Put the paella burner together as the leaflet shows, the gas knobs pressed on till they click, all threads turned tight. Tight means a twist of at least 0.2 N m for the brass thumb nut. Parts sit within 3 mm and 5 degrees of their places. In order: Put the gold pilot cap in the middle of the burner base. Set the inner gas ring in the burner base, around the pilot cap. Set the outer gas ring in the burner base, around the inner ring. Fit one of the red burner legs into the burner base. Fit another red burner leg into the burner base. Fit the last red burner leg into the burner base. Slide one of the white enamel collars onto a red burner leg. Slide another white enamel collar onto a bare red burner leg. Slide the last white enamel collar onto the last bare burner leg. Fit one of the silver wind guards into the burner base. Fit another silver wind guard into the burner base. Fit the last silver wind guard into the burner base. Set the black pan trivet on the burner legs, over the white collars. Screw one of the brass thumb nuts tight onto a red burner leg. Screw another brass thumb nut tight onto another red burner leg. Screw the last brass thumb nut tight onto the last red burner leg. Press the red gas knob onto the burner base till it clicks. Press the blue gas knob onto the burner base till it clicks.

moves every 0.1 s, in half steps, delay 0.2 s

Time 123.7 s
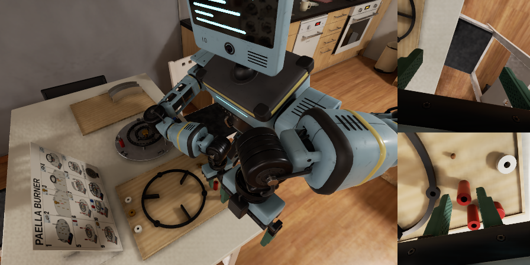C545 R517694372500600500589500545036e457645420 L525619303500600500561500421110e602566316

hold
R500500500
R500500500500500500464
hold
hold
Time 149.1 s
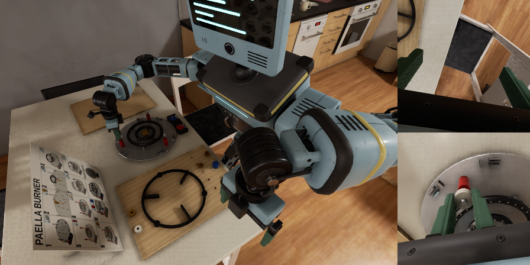C545 R401684435500600500470500595023e433627504 L525619303500600500561500421110e602566316

R500512500
R500510500
R500510500
R500510500
R500510500
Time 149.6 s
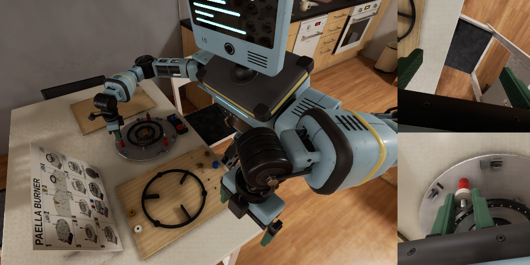C545 R401688435500600500470500595023e433628504 L525619303500600500561500421110e602566316

hold
R500502500
hold
hold
R500502500500500500513
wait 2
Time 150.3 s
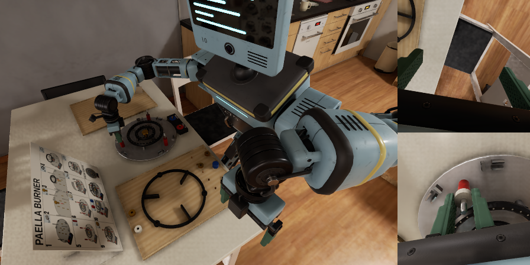C545 R401689435500600500470500595023e433629504 L525619303500600500561500421110e602566316

hold
R500488500
R500468500
R509446496
R528430491
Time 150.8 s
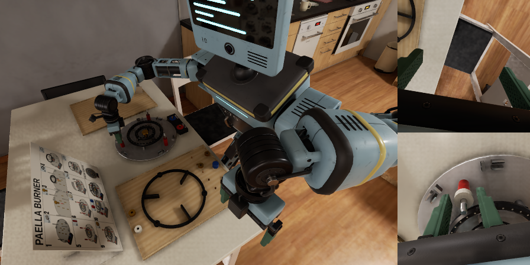C545 R401689435500600500470500595036e433628504 L525619303500600500561500421110e602566316

R555442481500498500500
R583472469500496500500e497488492
R602500461502496499500e495498486
R608512459502496499500e493506476
R611516460501496497500e492510467
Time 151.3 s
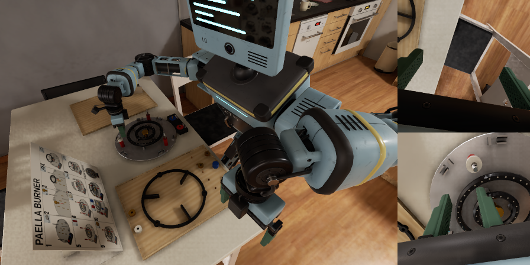C545 R412675430500600500469500595036e433624504 L526618303500600500561500421110e602566316

R610516458499496498500e490512458
R610518458500496500503e490516446
R611518460500494500500e490516436
R609516461e493516427
R611516460501496497500e497518415
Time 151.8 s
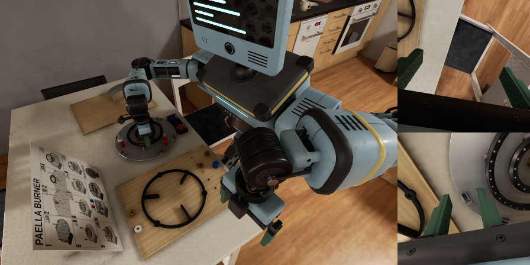C545 R443679418500600500465500594038e430627494 L525619303500600500561500421110e602566316

R610516458501496497500
R610516458499496498500
R611516460499494498500
R609516461
R608516459500496500500
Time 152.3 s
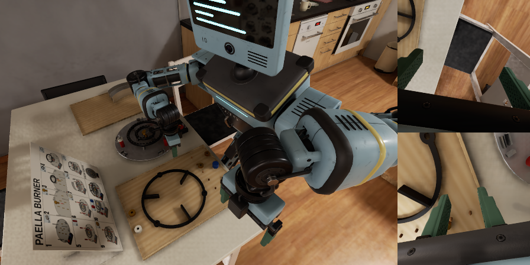C545 R473684406501600500461500592039e430633469 L525619303500600500561500421110e602566316

R610516458500496500500
R611516460500496500503e556516391
R608516459499496498500
R606514460499494498500
R603514462
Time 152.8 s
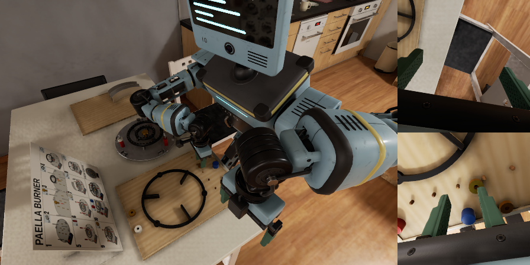C545 R504688394500600501458499591040e441639438 L525619303500600500561500421110e602566316

R585516468500496500500
R554520480
R528516491
R509508496
hold
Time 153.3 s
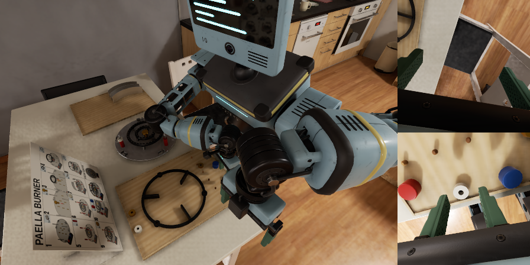C545 R528693385500600501454499589042e459643418 L526619303500600500561500421110e602566316

hold
hold
R500516500
R499530503499500498500
R499534503
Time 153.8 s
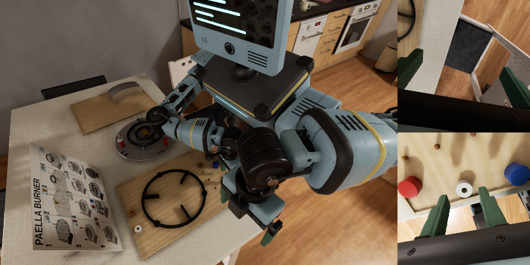C545 R530694384500600501454500589042e460644417 L525618303500600500561500421110e602566316

R500532500
R500520500
hold
hold
R500500500500500500460
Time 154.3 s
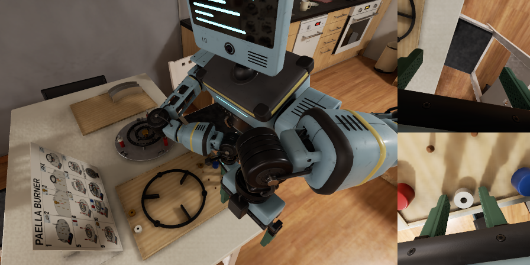C545 R529702385501600500454500589042e460648419 L525619303500600500561500421110e602566316

R500500500500500500460
R500500500500500500463
hold
hold
hold
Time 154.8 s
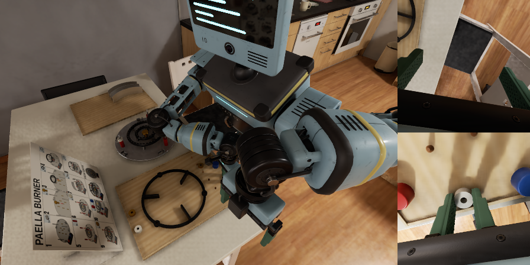C545 R529702385501600500454500589024e460648419 L525619303500600500561500421110e602566316

R496480501
R488458504
R458452510
R426456520
R403464529
R393472535
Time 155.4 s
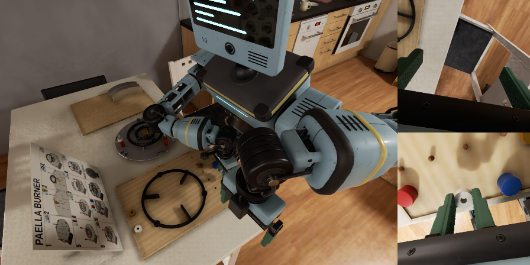C545 R523693386501600500454500589024e456644421 L526619303500600500561501421110e602566316

R393476543
R396478550
R399476558
R402476563
R406476568e465468624
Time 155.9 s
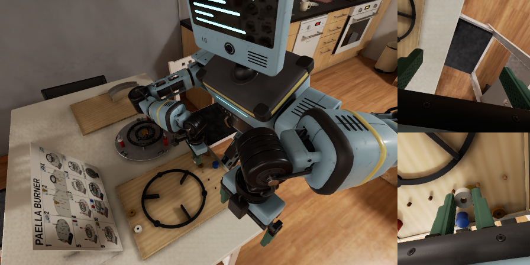C545 R494686399502600500454501589024e437637446 L525619303500600500561501421110e602566316

R411476572e475466629
R416476578
R422478584
R428478586
R438480582
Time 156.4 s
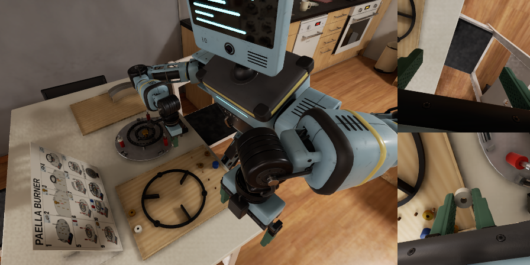C545 R469679419502600500454501589024e429629482 L525619303500600500561501421110e602566316

R457492561
R475506537
R489508515
hold
R500500500
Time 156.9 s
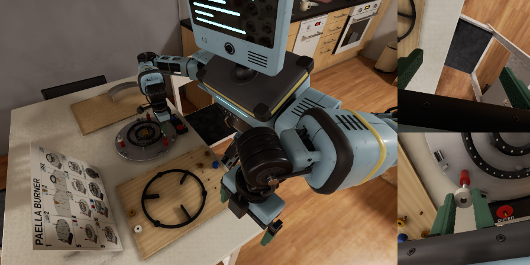C545 R457677436502600500454501589024e435626510 L525618303500600500561501421110e602566316

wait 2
R499504498
R499510498
R500512500
R498510501
R500510500
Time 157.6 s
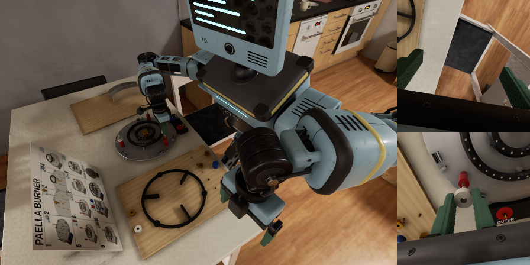C545 R457678436501600500454501589024e435626510 L525619303500600500561500421110e602566316

R500510500
R500510500
R500512500
R500512500
R500510500
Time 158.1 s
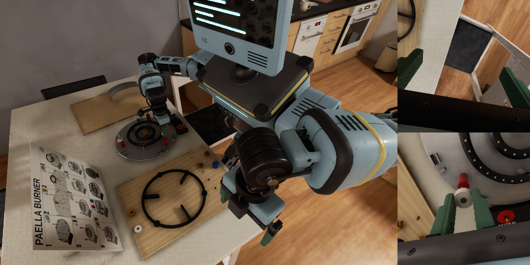C545 R456681436501600500454501589024e435627510 L525619303500600500561500421110e602566316

R500510500
R500510500
R500510500
R500512500e500498500
R500512500
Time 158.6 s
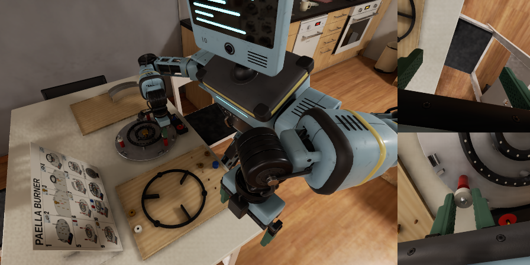C545 R456684436501600500454501589024e435629510 L525619303500600500561500421110e602566316

R500510500
R500510500
R500510500
R500510500
R500510500
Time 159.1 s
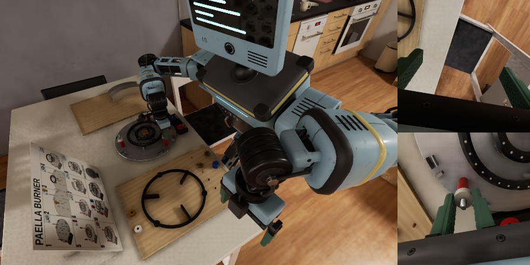C545 R456687436501600500454501589024e435629510 L525619303500600500561500421110e602566316

R500506500
hold
hold
R500500500500500500512
hold
hold
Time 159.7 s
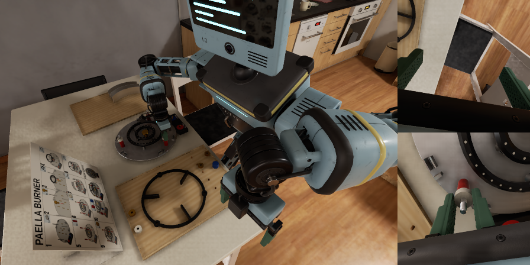C545 R456689436501600500454501589024e436630510 L525619303500600500561500421110e602566316

hold
R500488500
R500466500
R498444487
R495432462498500504500
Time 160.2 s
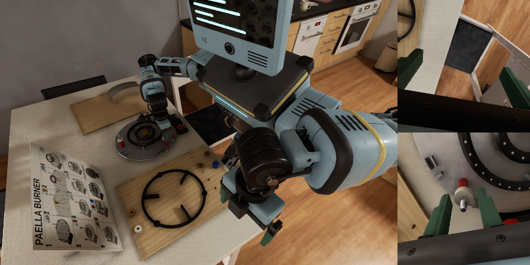C545 R456687436501600500454501589036e435630510 L525619303500600500561500421110e602566316

R493448430497500507500
R491484399497500509500e472498393
R488510382495500511503e479504378
R486520375494500512500
R486522375492500513500
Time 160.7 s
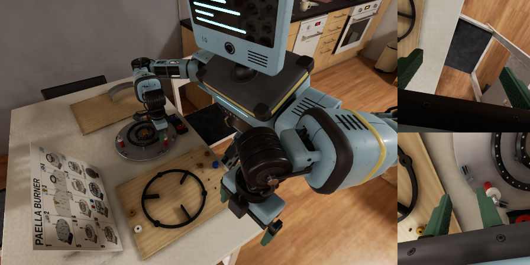C545 R454676418496600498454500589036e430626495 L525618303500600500561500421110e602566316

R488524374492500513500
R488524374494500512500
R486524375494498512500
R486524375492498513500
R486524375492500513500e536502402
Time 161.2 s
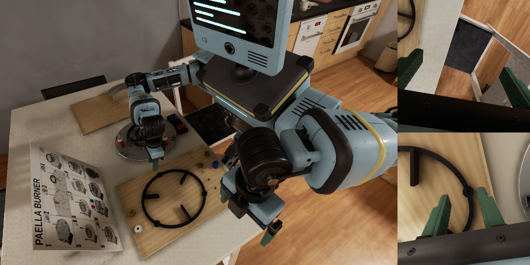C545 R450682384485599493454500589039e430630462 L525619303500600500561500421110e602566316

R486524375492500513503
R485522374492500513500
R486522378492500513500
R488522384492500513500
R489522403492500510500
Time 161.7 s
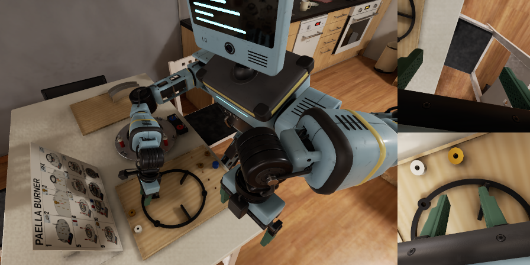C545 R446688350474596487454499589042e442631434 L525619303500600500561500421110e602566316

R492524435496498508500
R495520465
R495512486497500502500
hold
hold
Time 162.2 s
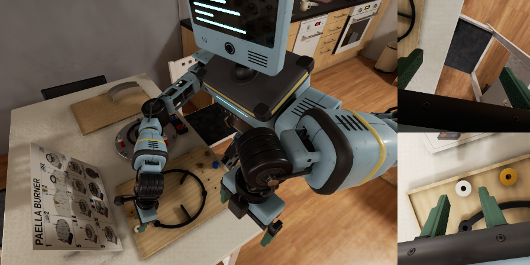C545 R444694331468593484454499589042e458633416 L526619303500600500561500421110e602566316

R500500500
R498508497
R492522496
R488532494
R488532494
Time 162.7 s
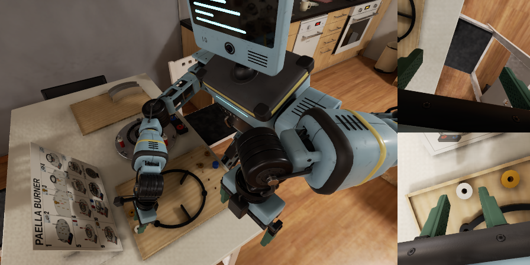C545 R443695330467593483454500589042e458634416 L526618303500600500561500421110e602566316

R489524495
R496512498
hold
R500500500500500500460
R500500500501500502460
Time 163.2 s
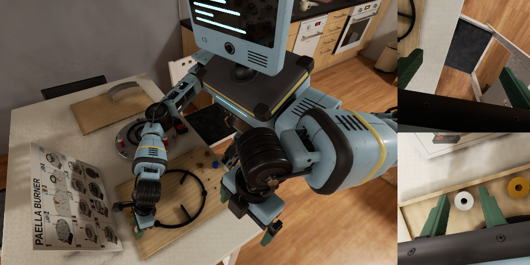C545 R441701329467593483454500589042e461637414 L525619303500600500561500421110e602566316

R500500500500500500468
R500500500500500500500
hold
hold
R499478503
R498456511500502500500
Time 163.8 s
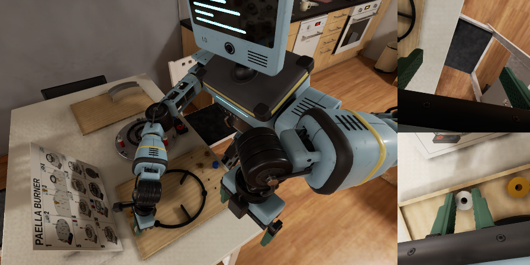C545 R441701329467593484454499589023e461637414 L525619303500600500561500421110e602566316

R495452542501508497500e450472537
R490458577501516497500e429476562
R485470605502520496500e422484584
R487480621502522496500
R486486627502524496500
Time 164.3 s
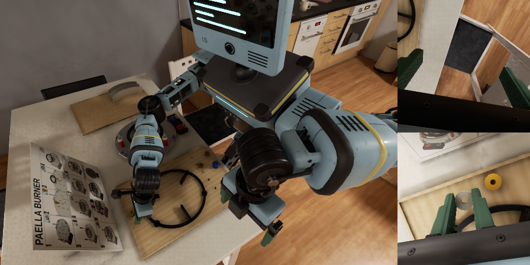C545 R440692338467593485459500591023e451632423 L526619303500600500561501421110e602566316

R486488627502526496500
R486488627502526496500
R485488630502526496500
R485488630502526496500e470490604
R487488628503526498500
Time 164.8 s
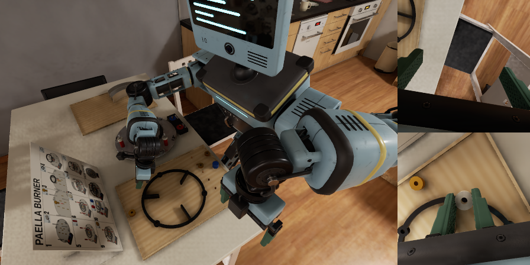C545 R437687372467594493481501598023e434632450 L525619303500600500561501421110e602566316

R486486627503526498500
R486488627503526498500
R484488628503524501500
R485488630503524501500
R487486628503526501500
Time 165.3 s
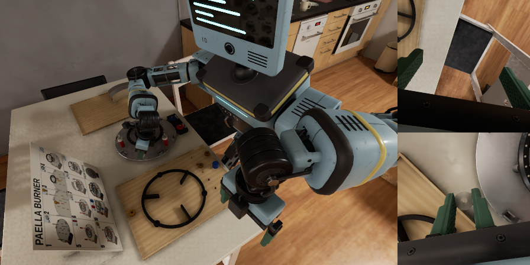C545 R433683407468595502505500600023e429629480 L525619303500600500561501421110e602566316

R486486627503526501500e529478619
R486486627501526502500e542476620
R486486627501526502500e553476619
R486486627501524502500
R486486627502524503500
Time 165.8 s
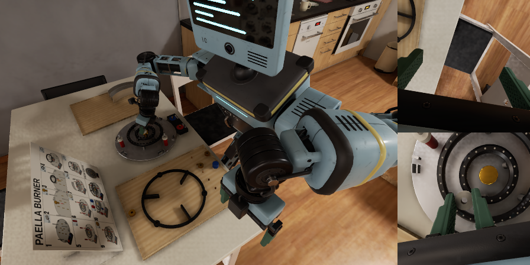C545 R430679443468594510528499596023e436625513 L525619303500600501561501421110e602566316

R486486624502524503500
R487486614502522503500
R492496586502518503500
R493506553501510502500
R495508525500504500500
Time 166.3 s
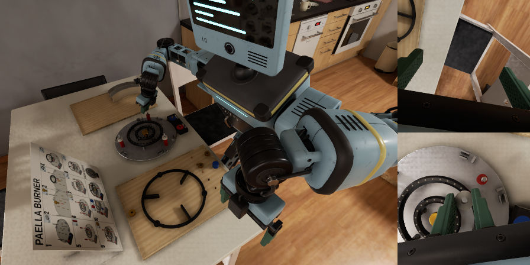C545 R427675477469593519549499587023e458619542 L525618303500600500561501421110e602566316

hold
hold
hold
hold
hold
R500504500
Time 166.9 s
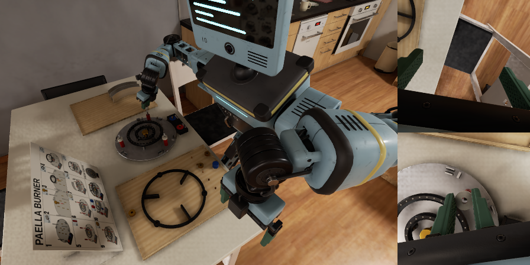C545 R426676485469593520553499585023e464618547 L525619303500600500561500421110e602566316

R502508499501500502500
R502512499
R500512500
R500510500
R500510500
R500510500
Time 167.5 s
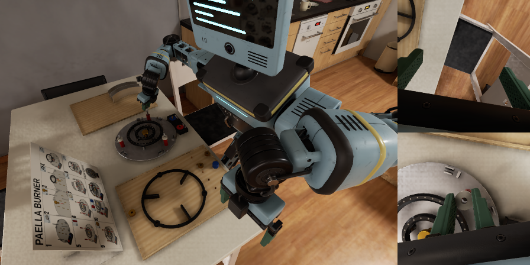C545 R426678484468593521553499585023e464618546 L525619303500600500561500421110e602566316

R500510500
R500512500
R500512500
R500510500
R500510500
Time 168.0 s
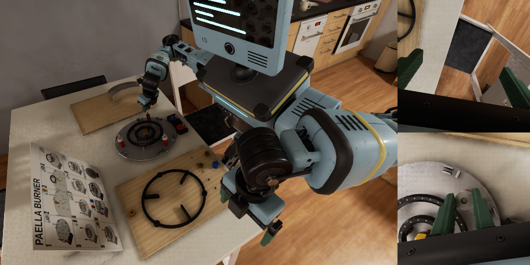C545 R426681484468593521553499585023e463618546 L525619303500600500561500421110e602566316

R500512500
R500512500
R500510500
R500510500
R500510500
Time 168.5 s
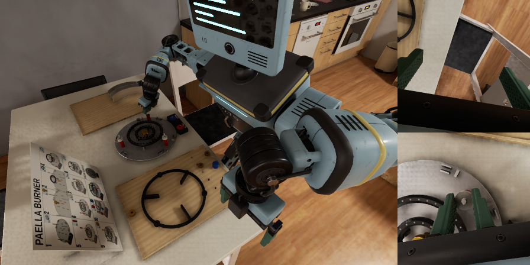C545 R426684485468593521553499585023e463618546 L525619303500600500561500421110e602566316

R500510500
R500512500
R500510500
R500506500
hold
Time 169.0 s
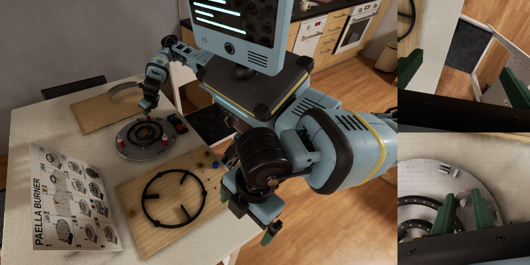C545 R426688485468592521553499585023e462619545 L525619303500600500561500421110e602566316

hold
R500500500502500499513
hold
hold
hold
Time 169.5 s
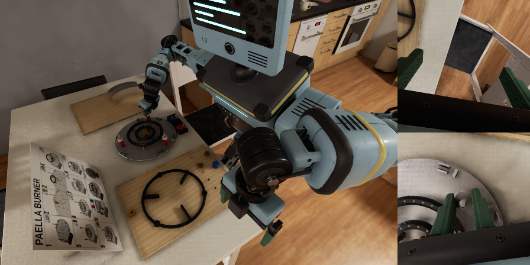C545 R426688485468592521553499585023e462619545 L525619303500600500561500421110e602566316

R500492500
R500472500
R496448505497504502500
R492430513494510502500e525496519
R480434534490522502497
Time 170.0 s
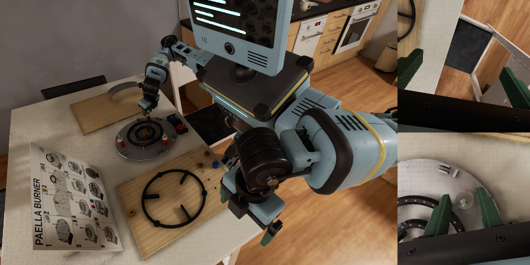C545 R426685485469592522553498585036e462618545 L525619303500600500561500421110e602566316

R461460563479542505500
R449488584472558505497
R443506593469564504500e564502533
R443514596469566504500e553506524
R441518597469568504500e537506515
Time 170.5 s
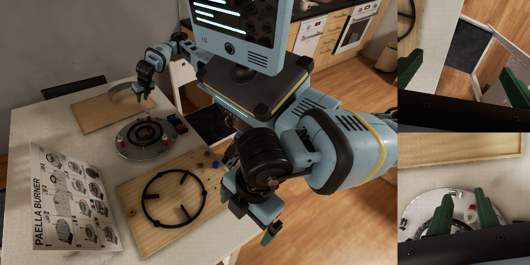C545 R418673498471594516576513563031e475616553 L526619303500600500561501421110e602566316

R443518596471568503495e523508508
R443516596471568501500e509506503
R443516596473568499500e497512499
R441516597473568499500e481510494
R443518596473568497496e470508489
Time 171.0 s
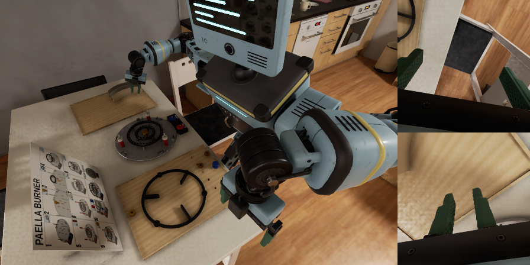C545 R403677525475597506597525498026e484618557 L526619303500600500561501421110e602566316

R441518594474570494500e459510482
R445516589475566493500
R451514580481558494500
R456512570484550494497
R464510554487540495500
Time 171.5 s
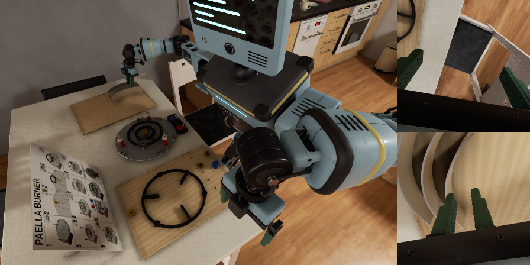C545 R388682552480598495574512434022e475621553 L525618303500600500561500421110e602566316

R475508537491528494500
R487504519496516498500
R493500505500506500500
hold
hold
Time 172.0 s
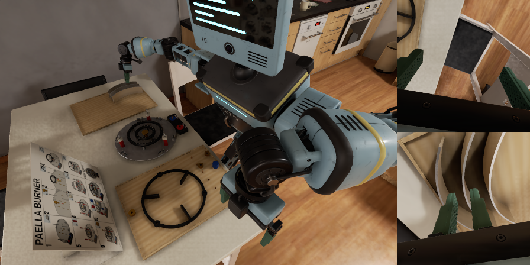C545 R380684565481598490548500412019e462621545 L525619303500600500561500421110e602566316

R499516498
R498530497500502500500
R497536495500504500500
R494536495
R494532495
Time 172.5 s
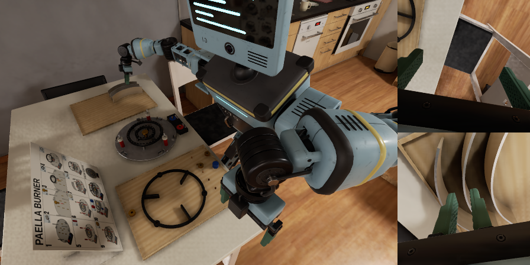C545 R379687565481598491547501412019e461621544 L525619303500600500561500421110e602566316

R495528496
R497516499
hold
hold
R500500500500500500481
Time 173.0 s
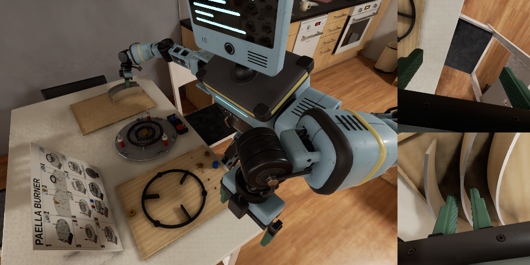C545 R378695564481598492546501411019e458622542 L525619303500600500561500421110e602566316

hold
hold
hold
hold
hold
